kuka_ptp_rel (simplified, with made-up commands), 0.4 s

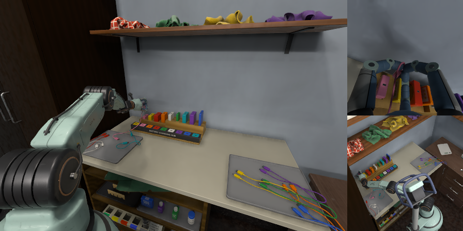R joints -27 70 46 68 -38 22, 841 274 150, 96 -14 -24, -10 -98 19, 2, tips 0 -13 133, 2 2 133, -10 6 132. Torso joints 309. Base. Camera -144 -360 551, 85 35 -40, 38 -93 0

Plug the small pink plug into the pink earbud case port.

PTP_REL {A1 1.75, A2 -1.06, A3 4.92, A4 -10.19, A5 5.36, A6 8.65}
GRIP(0.0)
